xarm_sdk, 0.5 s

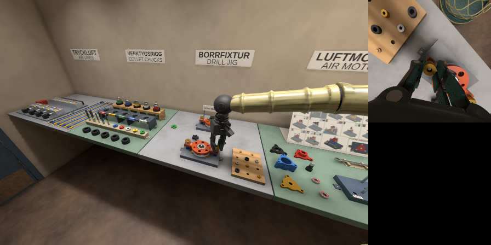R 640 -196 93, -1 0 -100, -5 100 0, 27. Base. Head -2 31. Camera 140 -4 536, 86 -4 -51, -4 -100 0
arm.set_servo_cartesian([639.8, -196.4, 92.9, 179.9, -0.4, -177.1])
arm.set_gripper_position(205)
base.move(0.0, 0.0, 0.0)
head.move(-2.4, 30.8)

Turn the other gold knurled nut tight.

arm.set_servo_cartesian([641.0, -197.5, 92.5, 180.3, -0.2, -238.5])
arm.set_gripper_position(162)
head.move(-2.3, 30.8)
